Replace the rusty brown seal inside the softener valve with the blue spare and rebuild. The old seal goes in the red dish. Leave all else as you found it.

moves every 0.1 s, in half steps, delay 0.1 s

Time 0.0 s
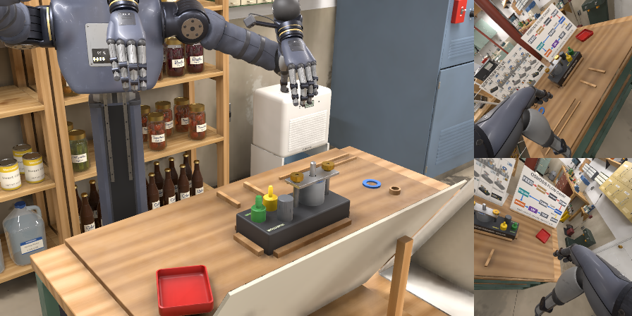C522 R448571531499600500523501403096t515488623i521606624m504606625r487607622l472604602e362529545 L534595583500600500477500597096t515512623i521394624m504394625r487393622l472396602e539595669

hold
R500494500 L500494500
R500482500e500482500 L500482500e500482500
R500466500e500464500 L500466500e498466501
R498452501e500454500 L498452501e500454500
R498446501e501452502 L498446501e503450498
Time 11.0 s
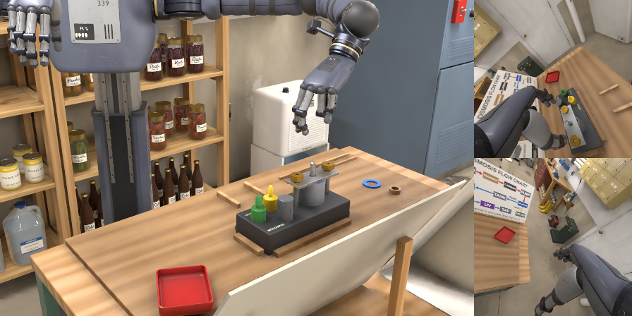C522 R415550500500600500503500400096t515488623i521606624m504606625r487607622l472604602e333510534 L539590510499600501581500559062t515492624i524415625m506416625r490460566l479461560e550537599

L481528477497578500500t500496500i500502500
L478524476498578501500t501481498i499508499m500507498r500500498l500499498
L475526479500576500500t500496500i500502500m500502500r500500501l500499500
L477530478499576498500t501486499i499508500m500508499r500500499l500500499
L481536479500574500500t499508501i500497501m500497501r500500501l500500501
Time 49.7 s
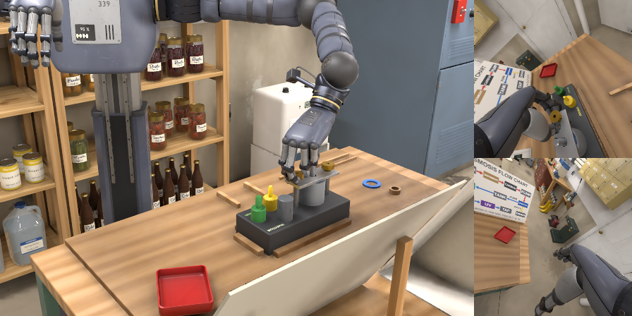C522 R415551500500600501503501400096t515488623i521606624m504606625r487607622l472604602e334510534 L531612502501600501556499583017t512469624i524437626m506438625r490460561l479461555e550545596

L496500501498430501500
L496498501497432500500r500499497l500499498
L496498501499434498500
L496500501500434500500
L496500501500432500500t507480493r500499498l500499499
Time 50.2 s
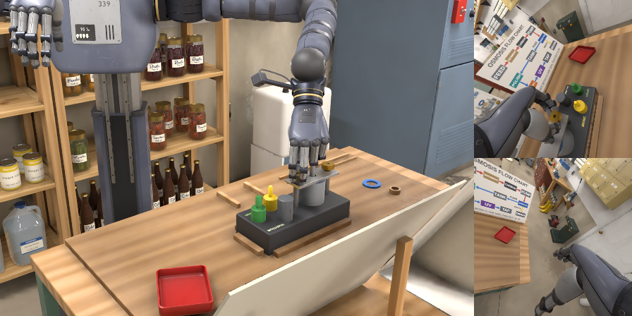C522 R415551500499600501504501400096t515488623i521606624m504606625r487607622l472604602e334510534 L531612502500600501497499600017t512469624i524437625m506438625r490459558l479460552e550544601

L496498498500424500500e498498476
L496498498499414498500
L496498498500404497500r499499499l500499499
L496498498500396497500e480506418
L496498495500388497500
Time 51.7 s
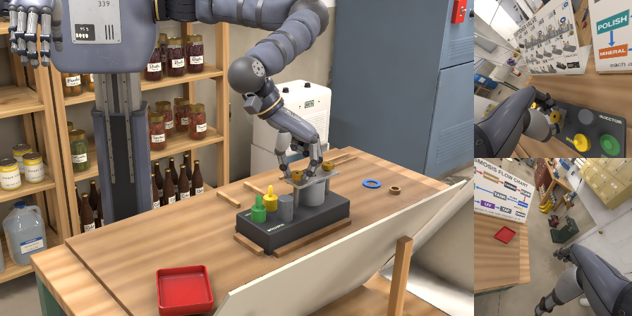C522 R415551500500600501504501400096t515488623i521606624m504606625r487607622l472604602e334510534 L531612502500600501401500511020t513471625i524435626m505437625r490458556l478458551e542546574

L500498497500558500500t500503500i500497500m500497500
L500500497500592500500i500497500m500497500
L500500500500610500500i500498500
L500498503500612500500
L501498504498602501500
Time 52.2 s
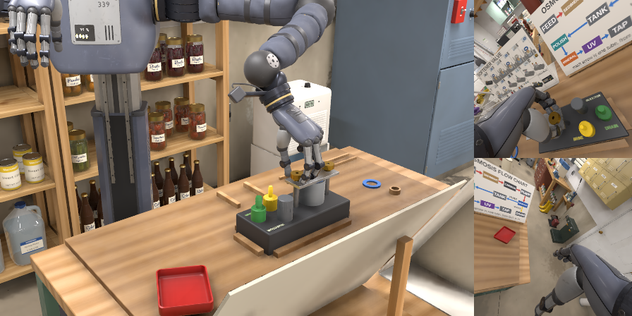C522 R415551500500600501503501400096t515488623i521606624m504606625r487607622l472604602e334510534 L531612502501600501438499579026t513474625i524432626m505434625r490458556l478458551e549544592

L501500502498590501500t501501500m500499500r500500503l500501503
L502500499500582500500r500501504l500502504
L502500499500576500500l500501503
L502500499500570503500t501500500m501499500r500500504l500500503
L503500500498566501500r500500504l500500503
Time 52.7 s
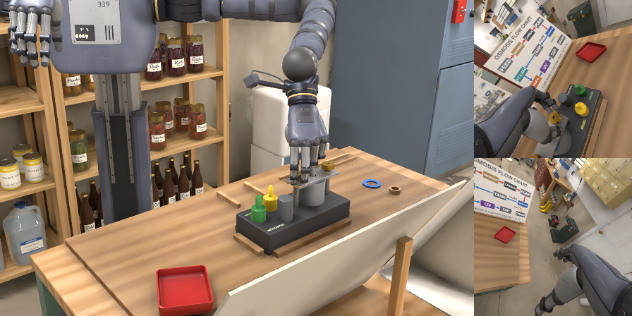C522 R415551500500600501503501400096t515488623i521606624m504606625r487607622l472604602e334510534 L531612502500600501508499600027t514474624i524432626m506433625r490459560l478459555e550544601

L501500502500568500500l501500502
L500500500500568500500r500500502l501500502e498498476
L499498498500570500500r500500502
L499498498500578500500
L497500500500590500500l500501501
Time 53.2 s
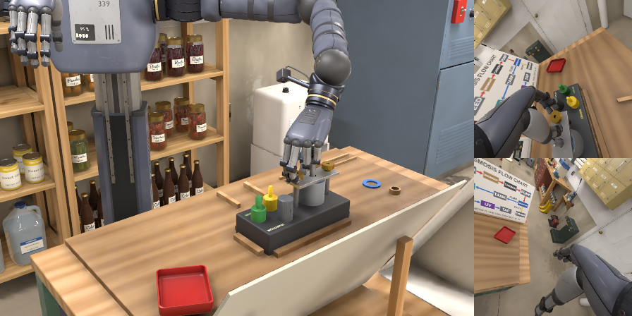C522 R415551500500600501504501400096t515488623i521606624m504606625r487607622l472604602e334510534 L531612502501600501566499575027t515474624i524432626m506432625r490459564l478460558e549544594

L499500498498598501500r500501501
L499500498501606502500
L497500500501612502500r500501501l501500501
L497500500500614500500l501500501
L500500500502598499500e442502408
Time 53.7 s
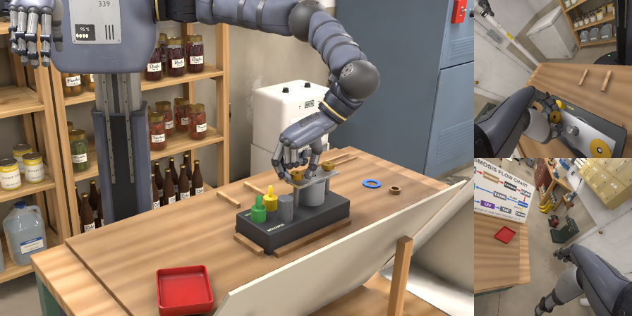C522 R415551500499600501503501400096t515488623i521606624m504606625r487607622l472604602e334510534 L531612502499600500599500487027t515474624i524432626m506432625r490460566l479460559e539550569

L500498500502554499500
hold
L503500503500502497500
hold
hold
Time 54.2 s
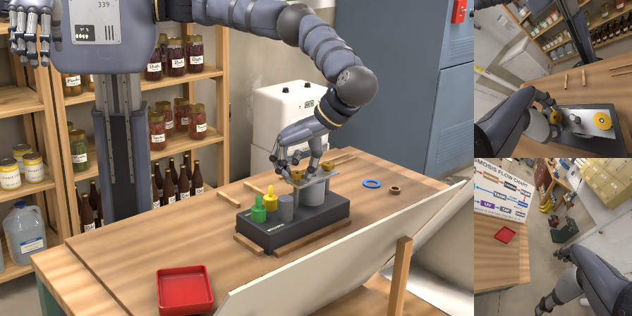C522 R415550501500600500503500400096t515488623i521606624m504606625r487607622l472604602e334510534 L531612502500600500593500464027t515474624i524432626m506432625r490460566l479461560e535549563

L499500498500498500500t500494500i500506500m500505500
L500500500500494500500
L501500502500488500500i500507500m500505500
L501500502500476500500t500500499i500502500m500505500
L501500502500446500500t501494498i499505498m500502499
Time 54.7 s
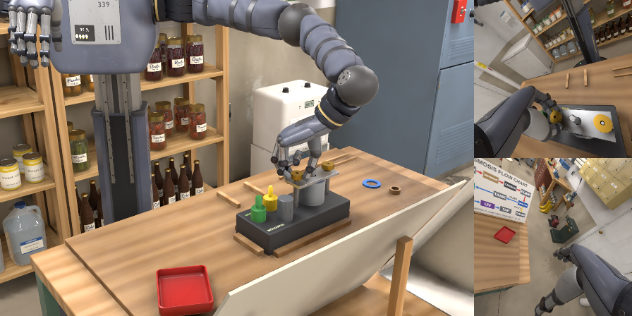C522 R415551500500600501503501400096t515488623i521606624m504606625r487607622l472604602e334510534 L531612502500600500596500473020t514472625i525436626m507437626r490460566l479461560e536549565

L501502502499414498500t502486496i498508497m499505497r500500498l500500498e551490585
L501500502499396498500t503478494i498510497m499508496r500500497
L501498502498394501500t503478493i498511496l501500497
L501498502498396501500r500500497
L498498501498398501500t504481493m500509496r500500497l501499498
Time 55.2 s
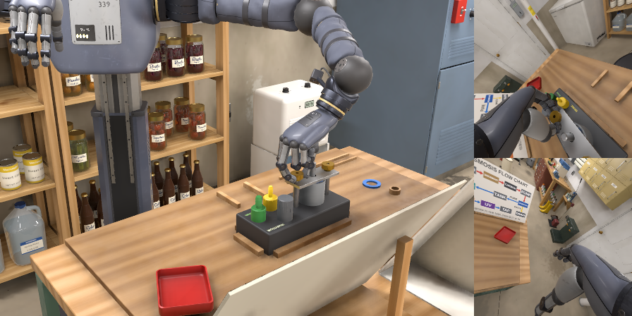C522 R415551500500600501504501400096t515488623i521606624m504606625r487607622l472604602e334510534 L531612502501600501582499557017t514469624i524437625m506437625r490460563l479460557e548546589

L498498501497410500500t504481494l500500498
L498498501499422498500r500500497l500500498
L498498501500430500500
L498498501500432500500r500499497l500499498
L497498500499434498500
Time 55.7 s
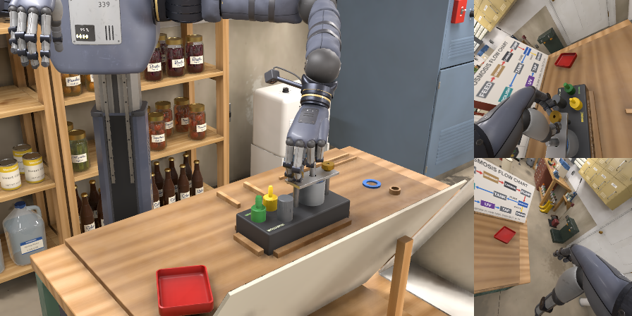C522 R415551500500600501503501400096t515488623i521606624m504606625r487607622l472604602e334510534 L531612502500600501524499597017t514469624i524437625m506437625r490460559l479460554e550544601

L497498500499434498500
L497498500499430498500i498511497r500499498l500499498
L497498500499424498500e498498478
L499496498499418498500
L499496498500408500500r500498499
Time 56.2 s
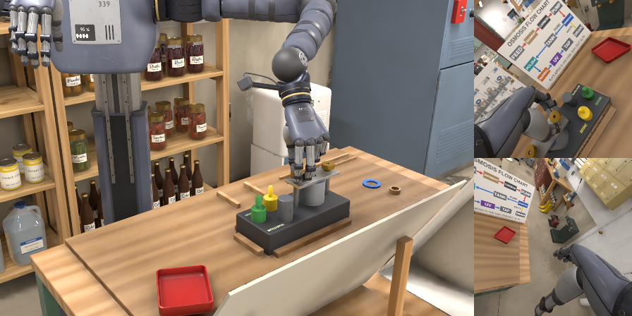C522 R415551500499600501504501400096t515488623i521606624m504606625r487607622l472604602e334510534 L531612502500600500458500591017t514469624i524437626m506437625r490459556l478458551e550544598

L499496498500398500500e483506424
L499496498500394497500
L499494498500400497500
L499494498500436497500
hold
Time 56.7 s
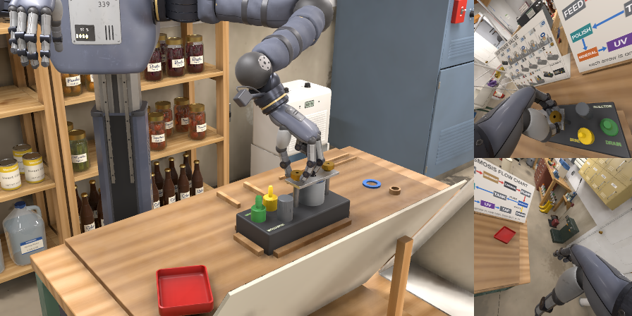C522 R415551500500600501503501400096t515488623i521606624m504606625r487607622l472604602e334510534 L531611502500600499405500531017t514470624i524437626m506438625r490457556l478458551e545546580

L500498500502496499500
L500498500
Lt503485496i498509498m500506498
L499502498t501495499i499503499m500502499
L499504498t500501500i500499500m500499500
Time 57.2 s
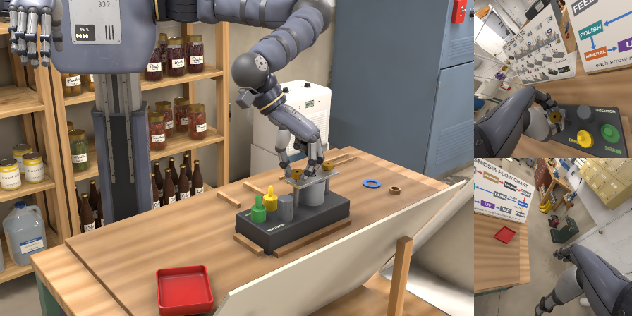C522 R415551500500600501504501400096t515488623i521606624m504606625r487607622l472604602e334510534 L531611502500600500404500529018t515470624i524437626m506438625r490457556l478458551e544546579

L500504500t500502500i500498500m500498500
Lt500503500i500497500m500497500
Lt500504500i500496500m500496500
Li500495499m500495500r500502504l500502504
Li500497500l500501503
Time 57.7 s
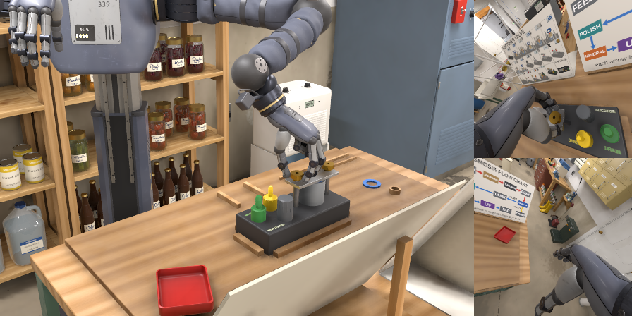C522 R415551500500600501503501400096t515488623i521606624m504606625r487607622l472604602e334510534 L531612502500600500404500529028t514475625i524432626m506432625r490458557l478459552e544546579

Lr500502507l501502506
hold
Ll500500503
Lr500500502l500500502
L500498503r500500502l500500502
hold
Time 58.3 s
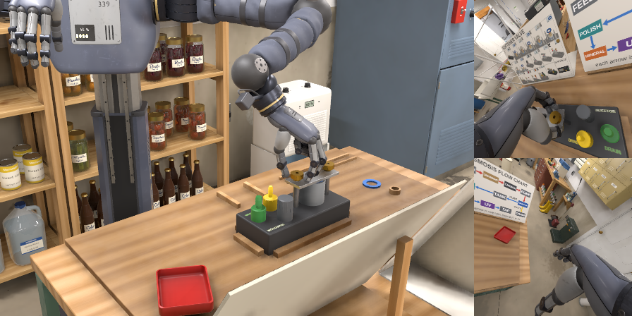C522 R415551500500600501503501400096t515488623i521606624m504606625r487607622l472604602e334510534 L531612502500600500404500529030t514476625i524430626m506430625r490460564l478461558e544546579

Lr500500502
L500500500
hold
Lt501494500i499507500m500504501
L499500498
Lt500494500i500507499m500504500
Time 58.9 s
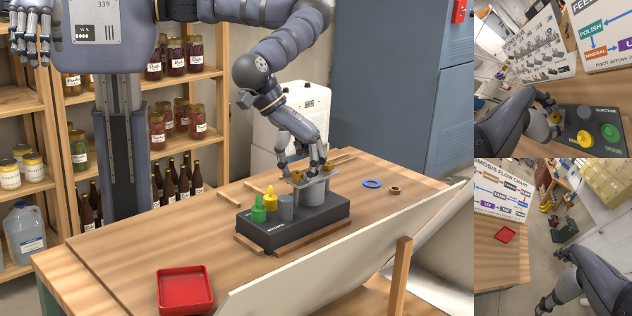C522 R415551500500600501503501400096t515488623i521606624m504606625r487607622l472604602e334510534 L531611502500600500404500529023t515472625i524435626m506433626r490460566l478461559e544546579

Lt500500499m500506500
Li500502500m500506500
Lt501500500i499501500m500505500
Lt501494499i499503499m500501499
Lt501487497i499507497m500503497r500500497l501500498
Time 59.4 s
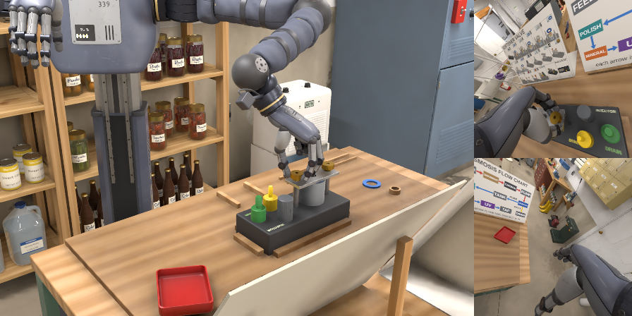C522 R415551500500600501504501400096t515488623i521606624m504606625r487607622l472604602e334510534 L531612502500600500404500529020t515473624i524437626m506438626r490460566l478461559e544546579

Lt501484496i499508498m500505497
Ll501500497
Li499508498m500506498r500500497
L500498500l500500498
Lm500507497r500500497l500500498
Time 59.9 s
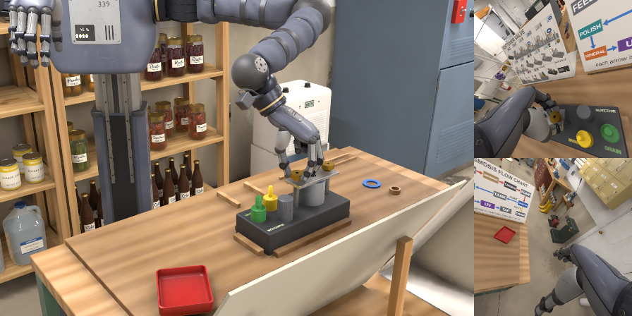C522 R415551500500600501503501400096t515488623i521606624m504606625r487607622l472604602e334510534 L531611502500600500404500529018t515470624i524438626m506438625r491460562l479461556e544546579

L500496500t502485496r499500497l500500498
L500496500i498509497l500499498
Lt502484495r500499497l500499498
Ll500499498
Lt502483495r500499498l500499498
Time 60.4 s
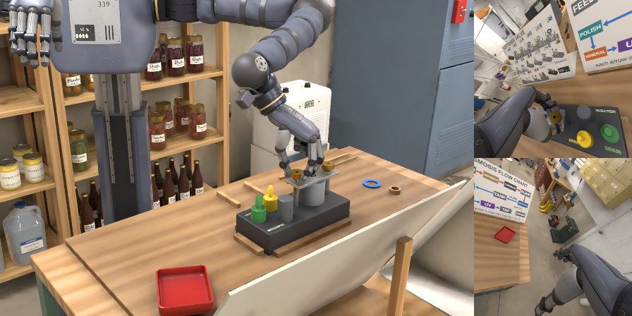C522 R415551500500600501503501400096t515488623i521606624m504606625r487607622l472604602e334510534 L531611502500600500404500529018t515470624i524438626m506438625r490459558l478459552e544546579

hold
L500494500i498510497m500508497r499499499l500499499
L500476500t502482495
L499454506500502500500t502482494r500499499
L494448528500514500500m499508497r500499499
L490462552500526500500t502481494i498511496
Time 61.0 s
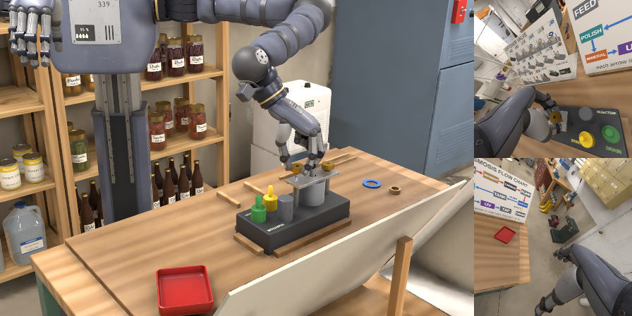C522 R415551500500600501503501400096t515488623i521606624m504606625r487607622l472604602e334510534 L531605502500600500405500531018t515470624i524438626m507438625r490458556l478458551e546544582

L490508567500534500500
L491556572500538500500
L489582573501540502500
L488584571501540502500
L488582571500538500500
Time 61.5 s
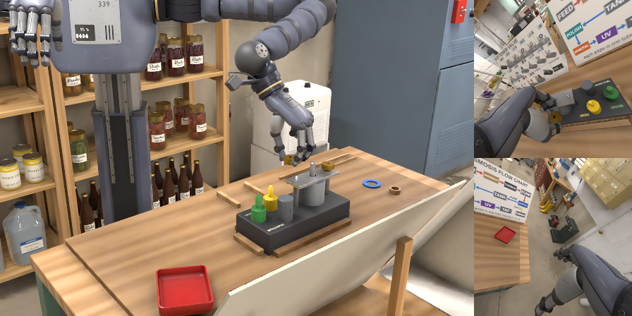C522 R415551500500600501504501400096t515488623i521606624m504606625r487607622l472604602e334510534 L528614520500600500420500560017t514470624i524438625m506438625r490457556l478458551e551544603

L490582570500536500500
L493584555500528500500
L496582537501518502500
L497564515501510502500
L498540504
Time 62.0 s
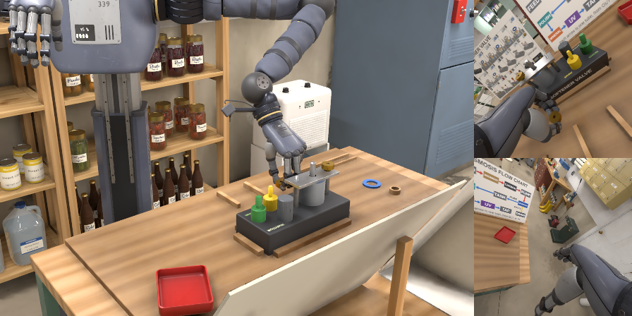C522 R415550501500600501503501400096t515488623i521606624m504606625r487607622l472604602e334510534 L526636535500600501438500579017t514470624i524438625m506438625r490457556l478458551e551545609

L500518500
hold
hold
hold
hold
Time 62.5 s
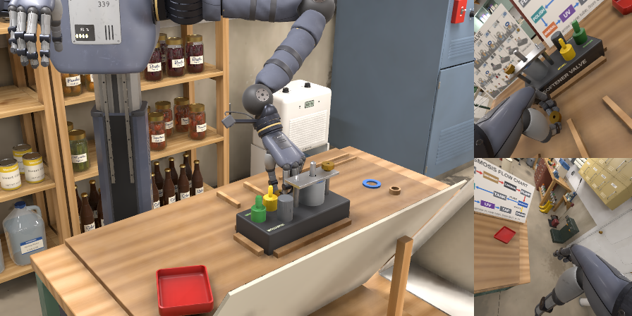C522 R415551500500600501503501400096t515488623i521606624m504606625r487607622l472604602e334510534 L526639535500600501439500579017t514470624i524438625m506438625r490457556l478458551e551546608

hold
Lt501490497i499505498m500504498
L500498500t501500500i500501500m500501500
Lt500501500i500499500m500499500
L499492498t500502500i500497500m500497500
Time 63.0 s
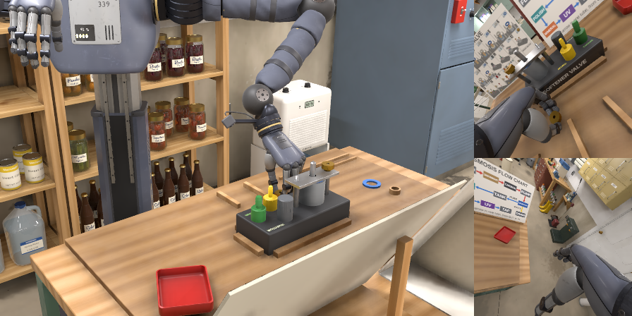C522 R415551500500600501503501400096t515488623i521606624m504606625r487607622l472604602e334510534 L526639535500600501439500579020t515472624i524437626m506437625r490457556l478458551e551546608

L499472498t500503500i500496500m500496500
L503448497500504500500t500507500i500491500m500491500r500501502l500501501
L517424486500518500500t500511500i500488500m500488500r500503503l500500503
Re500500500 L533410474500534500500r500502506l500501504e497478567
L545406464500548500500r500501504
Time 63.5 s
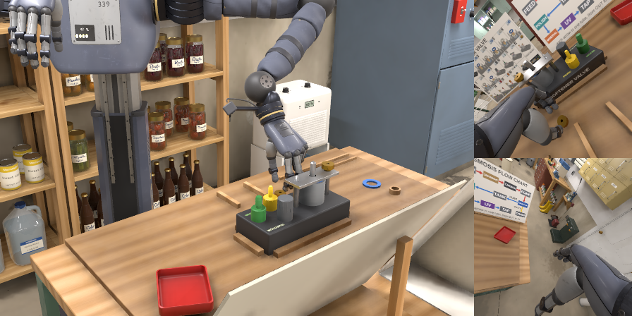C522 R415551500500600501503501400096t515488623i521606624m504606625r487607622l472604602e334510534 L528627532500600501446500584040t514481624i524425626m506426625r490460558l478459553e551541618

L551410459500556500500r500500503l501502505
L553416457500556500500t501500500r500500502l501502503
L550420460500554500500r500500502l501501503
L550440460500554500500r500500502
L550468457500558500500r500500502l500500502
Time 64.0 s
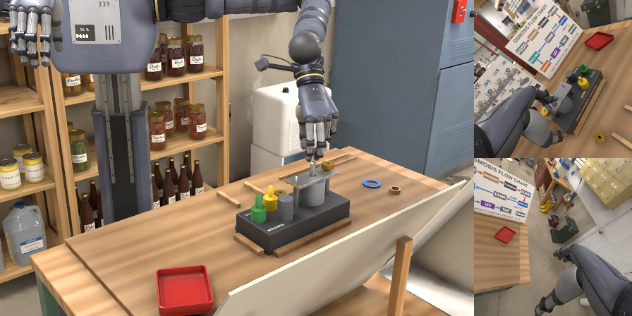C522 R415551500500600501503501400096t515488623i521606624m504606625r487607622l472604602e334510534 L542604522501600501491499600046t515484624i524422625m506423625r490460563l479461558e550539623

L539502466498548501500r500500502l500500501
L521532481498526501500
L506540495
hold
L497504503
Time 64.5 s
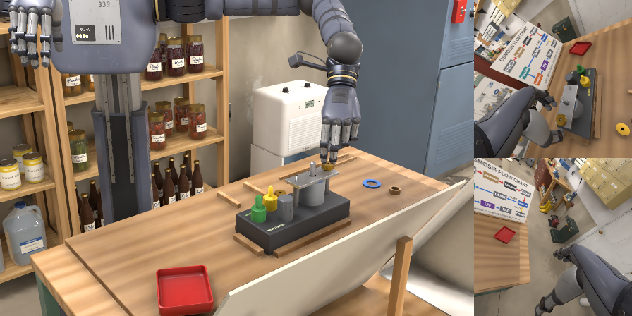C522 R415551500499600501503501400096t515488623i521606624m504606625r487607622l472604602e334510534 L549607516500600500518500598046t515484624i524422625m506423625r490460566l478461560e551541616

hold
hold
L500512500t500495500i500505500m500505500
L500520500
L500524500t500495500i500505500m500505500
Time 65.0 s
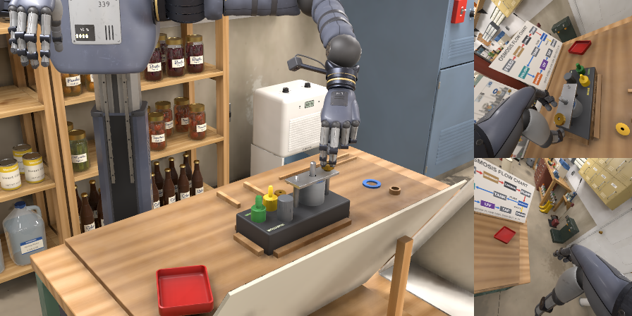C522 R415551500500600501503501400096t515488623i521606624m504606625r487607622l472604602e334510534 L549609516500600500518500598041t515481624i524425625m506425625r490460566l478461560e551541616

L500520500t500496500i500505500m500505500
L498514501t500496500i500505500m500505500
Lt500496500i500505500m501505500
L500500500t500496500i500506500m501505500
Lt500496500i500506500m500505500
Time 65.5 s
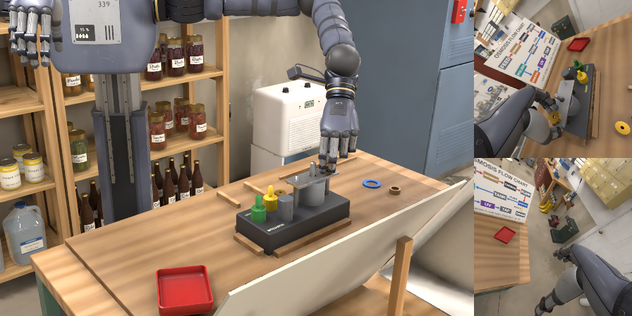C522 R415551500500600501503501400096t515488623i521606624m504606625r487607622l472604602e334510534 L549613516500600500518500598027t515475624i524433626m506433625r490460566l478461560e551541615

Lt500496500i500506500m500505500
Lt500496500i500501500m499500500
Lt500498500m500499500
Lt500493498i499505498m500504498l500500499
L500500500500502500500t501485496i498510497m500509497r500500497l501500497
L500500500t501487496
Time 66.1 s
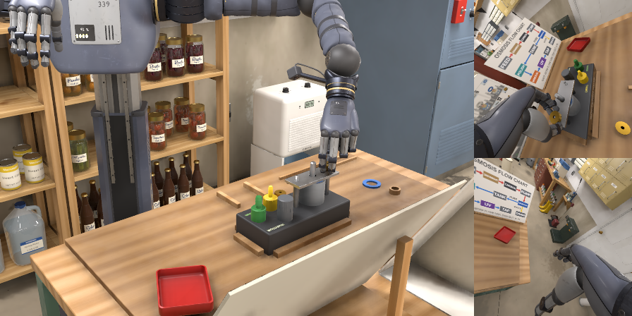C522 R415551500500600501503501400096t515488623i521606624m504606625r487607622l472604602e334510534 L549613516500600500518500598019t516471624i524437626m506436625r490460565l478461559e551541615

Lr500500497l501499497
Re500498500 Lt501487496m500506498r500500497l501499497e500508503
Lt501486496
L500498500500498500500t501485495i499509497m500507497r500500497l500500498
L498498501500486500500r500499497l500500498
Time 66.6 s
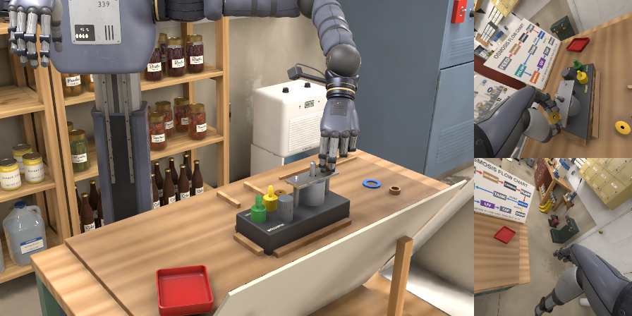C522 R415551500500600501503501400096t515488623i521606624m504606625r487607622l472604602e334510534 L549613516500600500519500598018t516470624i524438625m506437625r490460561l479460554e551542615

L498498501500470500500l500500498
L498500501500454500500t501484495i498509497m499508497r500499498l500499498e499506511
L500500503502442499500t502484495
L500498503500436500500t503483495i498509497m499509496r500499499
L500500500500430500500t504482495i498510497m500510496l500499499
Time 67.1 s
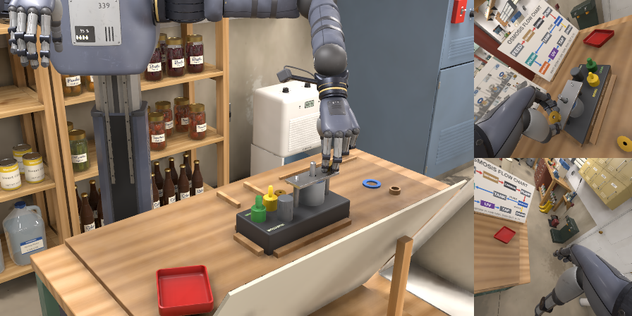C522 R415551500500600501503501400096t515488623i521606624m504606625r487607622l472604602e334510534 L548613516500600501482499598017t514470624i524438625m506437625r490459557l479459552e551543616

L500498500500422500500r499499499
L500498500500414500500r499499499
L500500500500406500500e500494436
Re500494500 L500498500500398500500e495488414
L500500500502396499500
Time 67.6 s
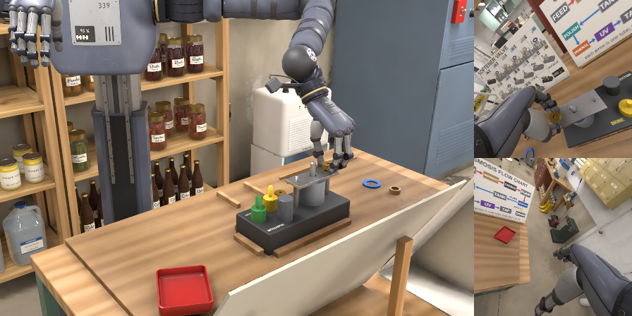C522 R415550500499600501504501400096t515488623i521606624m504606625r487607622l472604602e334510534 L549613516499600500418499558017t515470624i524438625m507437625r490458556l478458551e551542603

L500498500502396499500
L500500500502394499500
Re500500500 L500500500500394500500e472492407
L500498500500394500500
L500498500500396500500
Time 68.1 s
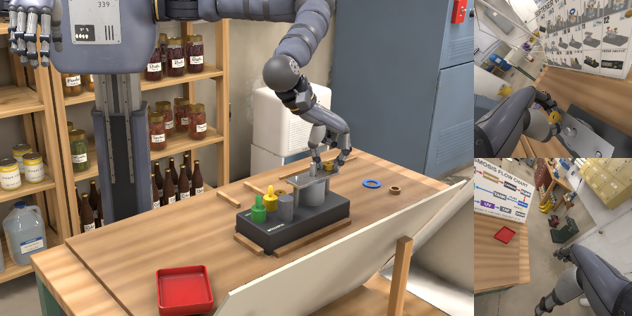C522 R415551500500600501503501400096t515488623i521606624m504606625r487607622l472604602e334510534 L549612515500600499406500466017t515470624i524438625m507438625r490458556l478458551e544540579

L500500500500396500500e469508433
L500498500500404500500
L500498500500434500500
L500498500500466500500
L500498500500480500500
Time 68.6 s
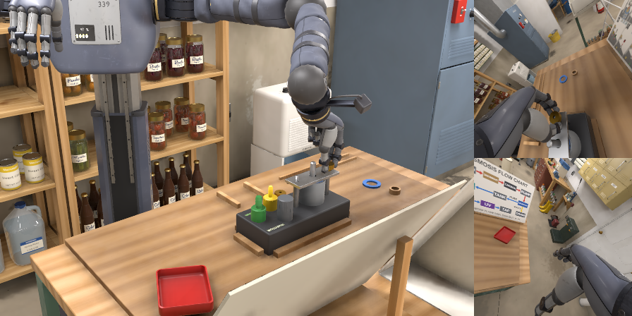C522 R415551500500600501504501400096t515488623i521606624m504606625r487607622l472604602e334510534 L549613515500600500457500410017t515470624i524438625m507437625r490458556l478458551e539543568

L500498500500484500500
L500498500500484500500
L500500500500482500500
L500498500500482500500
L500498500500484500500
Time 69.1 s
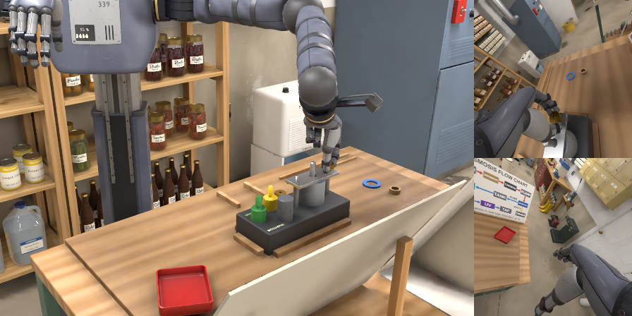C522 R415551500500600501503501400096t515488623i521606624m504606625r487607622l472604602e334510534 L549613515500600500473500404017t515470624i524438625m507437625r490458556l478458551e538544566

L500500500500484500500
L497500500500484500500e494488489
Re500500500 L494502499501484502500t504481494r500499499e486462480
Re500502500 L499500498500484500500e485452479
L500498500
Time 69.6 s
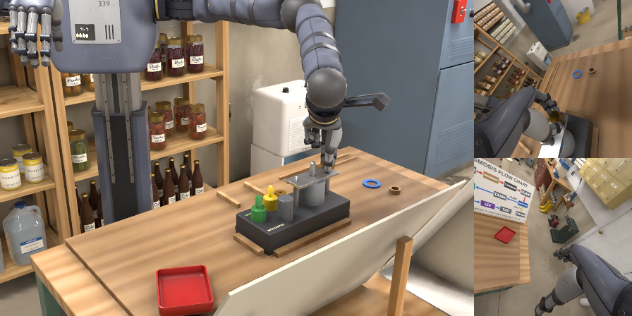C522 R415551500499600501503501400096t515488623i521606624m504606625r487607622l472604602e334510534 L549613515500600501487501401017t516470624i524438625m507438625r490457556l478458551e535538563

L500498500
hold
hold
L500498500500502500500t501489497i499506498m499505498
L500498500500506500500t500498500i500501500m500501500
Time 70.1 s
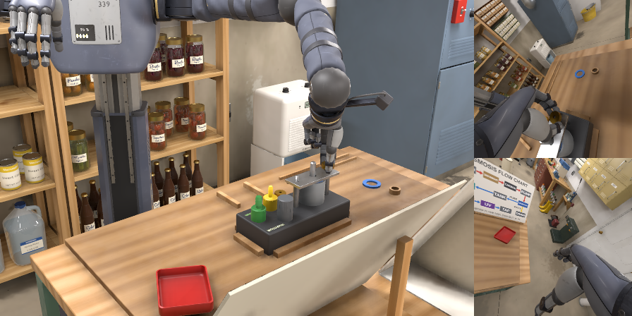C522 R415551500500600501503501400096t515488623i521606624m504606625r487607622l472604602e334510534 L549612515500600500490500401017t516470624i524438625m506438625r490457556l478458551e535537562

L500498500500512500500t500501500i500499500m500499500
L500500500500522500500t500502500i500498500m501498500
L500500500500554500500t500503500i500497500m500497500e508478517
L501500502500586500500t500503500m500497500
L500500503500602500500i500498500
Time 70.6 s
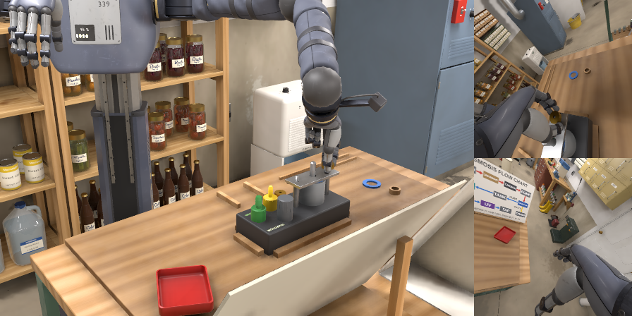C522 R415551500500600501503501400096t515488623i521606624m504606625r487607622l472604602e334510534 L549612515500600500460500408024t516473625i525434626m506434626r490457556l478458551e537534566

L498500501500606500500t500501500i500498500r500502502l500501502e535498559
L498500501500606500500t499500500i499499500m500499500r500501504l500501503e539516571
L500500500500604500500l500501503
L501500502500604500500r500499504l501503503e537524591
L500498500500606500500r500501505l501502503
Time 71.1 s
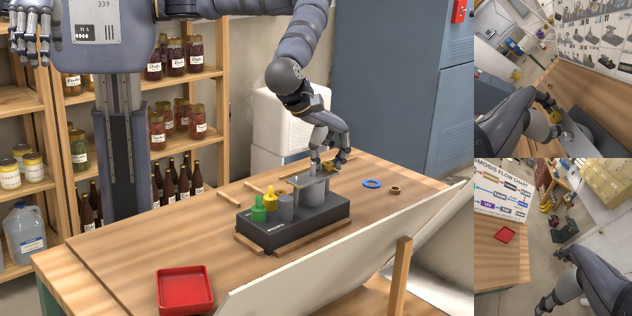C522 R415551500500600501504501400096t515488623i521606624m504606625r487607622l472604602e334510534 L549613515500600500402500482027t515475625i524432626m506432626r490458559l478460554e547537585

L500498503500606500500l501501503
L498500501500606500500r500502503
L501500502498606501500r500500502l500500502
L501500502498604501500r500500502
L501500502498592501500l500500502
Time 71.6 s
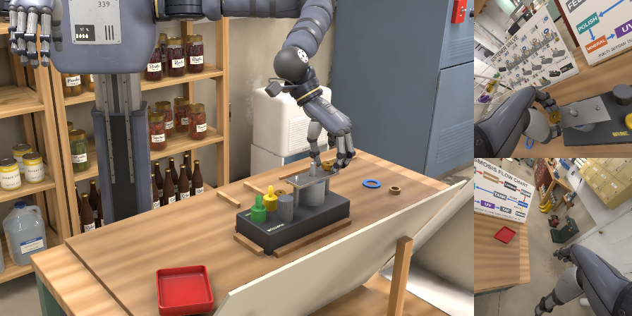C522 R415551500500600501503501400096t515488623i521606624m504606625r487607622l472604602e334510534 L548612516500600501430500572027t515475625i524432626m506432626r490460565l479461558e551543611

L503500500500582500500
L503502500501576502500
L502500499498570501500
L503500500498566501500
L503500500500562500500
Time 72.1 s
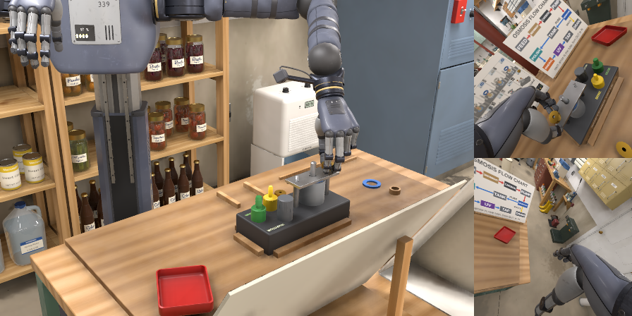C522 R415551500500600501503501400096t515488623i521606624m504606625r487607622l472604602e334510534 L548612516500600500495500600027t515475625i524432626m506432626r490460566l478461559e551544617

L502498499500540500500
hold
L497500500
hold
Lt500495500i500506500m500505500
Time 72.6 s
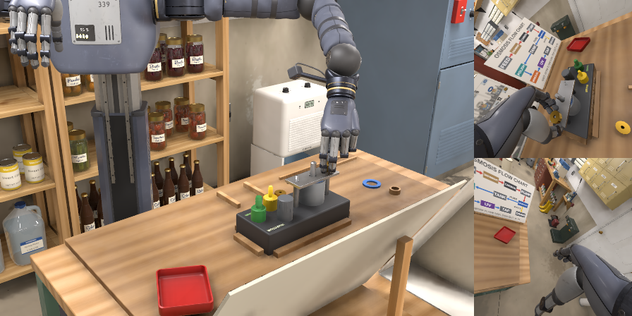C522 R415551500500600501503501400096t515488623i521606624m504606625r487607622l472604602e334510534 L549612516500600500518500598027t515475625i524432626m506432626r490460566l478461559e551543615

L500500500500498500500t500494500m500506500
L500500500500494500500i500507500m500506500
L498500501500488500500t500497499i500503499m500502499
L498500501500482500500t501489497i499506498m500505498r500500498l501499499
L500500503500464500500t502481494i498509497m499508496r500500497l501500497
